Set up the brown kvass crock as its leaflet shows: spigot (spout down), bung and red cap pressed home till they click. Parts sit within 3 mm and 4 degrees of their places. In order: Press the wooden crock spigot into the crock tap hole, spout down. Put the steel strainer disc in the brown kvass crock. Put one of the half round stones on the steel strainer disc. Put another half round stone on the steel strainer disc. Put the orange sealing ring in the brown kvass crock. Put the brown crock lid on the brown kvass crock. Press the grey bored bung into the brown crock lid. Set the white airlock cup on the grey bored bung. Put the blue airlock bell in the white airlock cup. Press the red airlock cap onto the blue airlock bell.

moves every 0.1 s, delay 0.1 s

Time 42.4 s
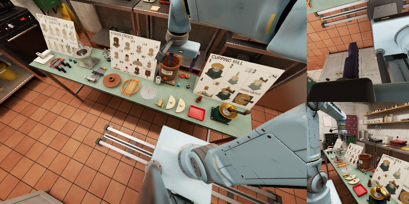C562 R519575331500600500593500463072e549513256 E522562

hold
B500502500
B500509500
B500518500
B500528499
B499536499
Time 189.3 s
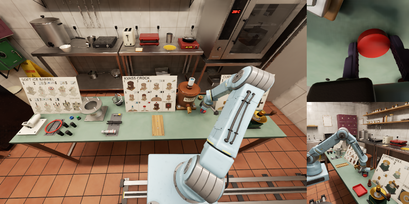C549 R604680375500600500570500571044e595562328 E500549

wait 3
R500492500
R500482500
R498469500500502500500
R496459501500506500500
R493452503500511500500
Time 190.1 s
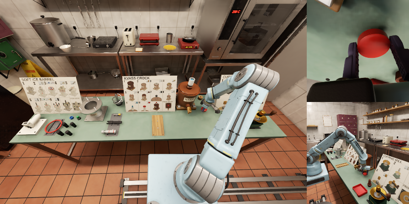C549 R603668375500600500573500568044e592554323 E500549

R490450505500516500500
R488448506500518500500
R488448506499519500500
R488447506499519500500
R488449506500519501500
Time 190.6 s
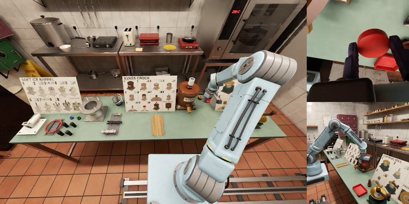C549 R597640378500600500591500540044e580540314 E500549

R488447506500519500500
R487448507500519500500
R480452513500517500500
R474459519500515500500
R466471527499511500500
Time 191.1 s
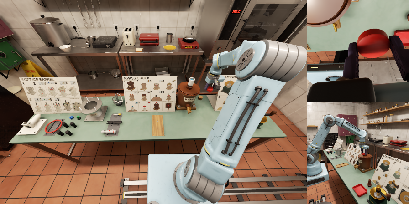C549 R589615383500600500599500511044e569533309 E500549

R461483532499506501500
R461494534500503501500
R464498532
R472499524
R482499515500500500500
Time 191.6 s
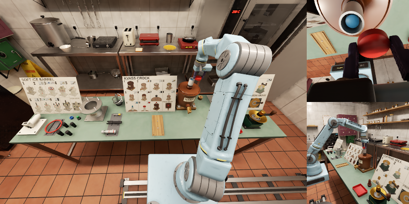C549 R569608399500600500600500501044e561539321 E500549

R491499507
hold
hold
hold
R501506501
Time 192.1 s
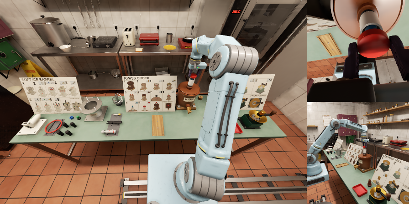C549 R566608402500600500600500501044e560540322 E500549

R501512501
R501514501
R500512500
R500510500
R500509500500500499500
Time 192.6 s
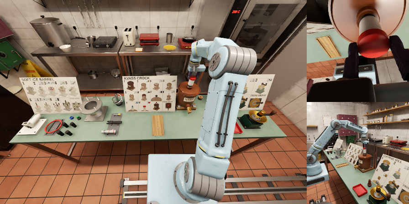C549 R566614403500600500600500501044e561542324 E500549

R500509500
R500509500
hold
hold
R501505500
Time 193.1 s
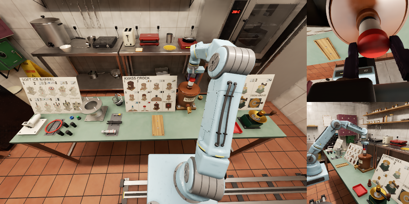C549 R566616403501600500600499501044e560542324 E500549

R501502500
R501500500
R500497500
hold
hold
hold
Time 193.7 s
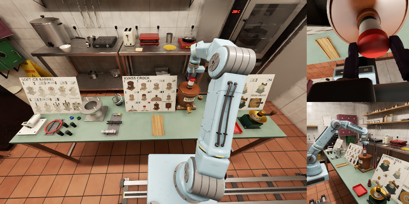C549 R566615402500600500600500501044e561542324 E500549

R501501500
R501502500500500500510
R501502500500500500508
hold
hold
R499498500
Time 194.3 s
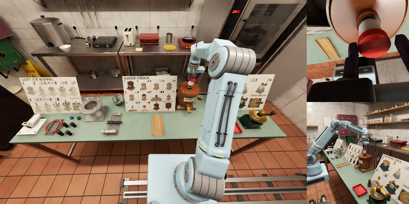C549 R566616403500600500600500501052e561542324 E500549

R498492500
R497484498
R497475489
R496469478
R495475462
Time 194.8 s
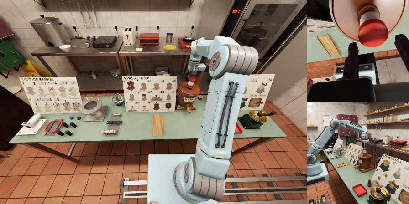C549 R565607399500600500600500501052e559537318 E500549

R494485452
R494490447
R493491452
R495494465
R497496477
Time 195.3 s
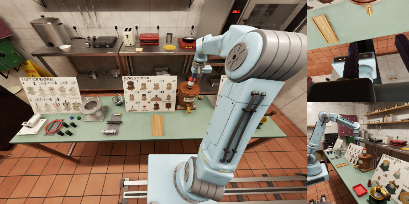C549 R562599375500600500600500501052e555524295 E500549

R499498489
hold
hold
hold
hold
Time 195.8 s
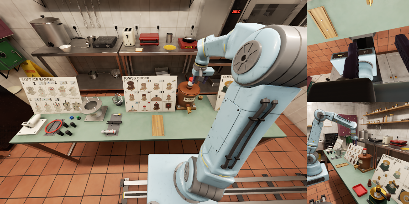C549 R561598370500600500600500501052e554523292 E500549

hold
hold
hold
hold
hold
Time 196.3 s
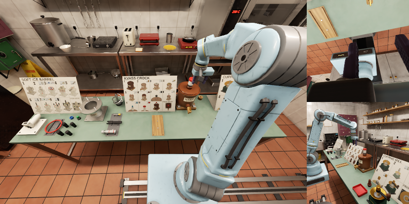C549 R561599370500600500600500501052e554523293 E500549

hold
hold
